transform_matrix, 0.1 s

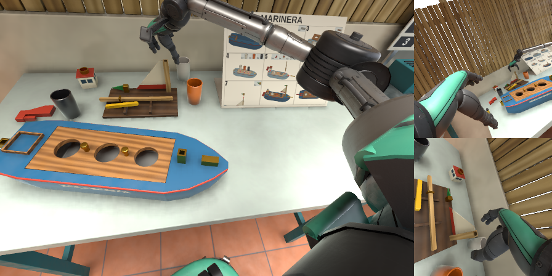R 697 -260 155, 18 -28 -94, 93 35 7, 76, tips 15 1 124, 24 92 125, 6 92 125, -10 40 66, -21 40 59. L 368 410 341, 31 -59 -74, -65 43 -62, 96, tips 15 12 123, 21 -106 124, 4 -106 125, -13 -107 122, -28 -104 102. Base. Head -32 43. Camera 136 -44 464, 51 -38 -77, -52 -85 8
right matrix: -0.314 0.932 0.180 0.697 0.891 0.354 -0.284 -0.260 -0.328 0.071 -0.942 0.155; gripper: 0.076; thumb: 0.015 0.001 0.124; index: 0.024 0.092 0.125; middle: 0.006 0.092 0.125; ring: -0.010 0.040 0.066; little: -0.021 0.040 0.059
left matrix: -0.689 -0.653 0.313 0.368 -0.680 0.435 -0.591 0.410 0.250 -0.620 -0.744 0.341; gripper: 0.096; thumb: 0.015 0.012 0.123; index: 0.021 -0.106 0.124; middle: 0.004 -0.106 0.125; ring: -0.013 -0.107 0.122; little: -0.028 -0.104 0.102
base: 0.000 0.000 0.000
head: -0.551 0.749

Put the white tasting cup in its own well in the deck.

right matrix: -0.217 0.955 0.202 0.726 0.903 0.275 -0.330 -0.301 -0.371 0.111 -0.922 0.139; gripper: 0.077; index: 0.024 0.093 0.125; middle: 0.006 0.093 0.125; little: -0.022 0.040 0.059
left matrix: -0.690 -0.653 0.313 0.368 -0.680 0.435 -0.591 0.410 0.250 -0.620 -0.744 0.341
head: -0.549 0.749
